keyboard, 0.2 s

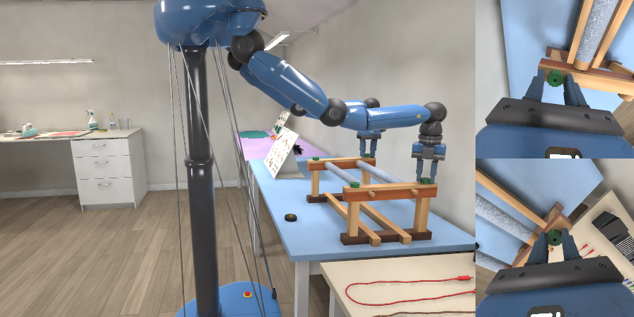R 638 326 1003, 0 100 0, 82 0 -57, 29. L 605 326 1403, 0 100 0, -100 0 -9, 39. Base. Camera 1371, -1 23 97, 100 3 0

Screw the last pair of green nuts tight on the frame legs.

R> e23 x5 L> a1 r1 q21 x15
